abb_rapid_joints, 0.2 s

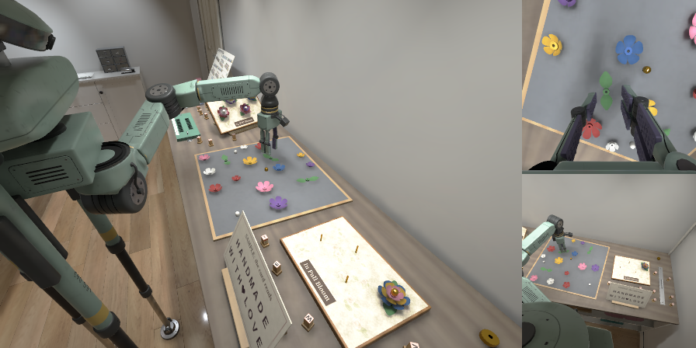R joints -68 107 88 86 72 93 46, 739 212 927, 0 -1 -100, -91 -41 1, 40. Torso joints 617. Base. Camera 397 -567 1406, 29 76 -58, 92 -38 -4
MoveAbsJ [-67.5,107.0,87.8,86.4,72.4,93.0,46.0], vmax, fine, tool0;
g_MoveTo 40.3;
Set_torso [617.4];
Set_base [0.0,0.0,0.0];

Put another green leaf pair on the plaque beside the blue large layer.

MoveAbsJ [-67.9,106.5,88.6,87.0,73.4,92.1,45.3], vmax, fine, tool0;
Set_base [-0.1,0.1,0.0];
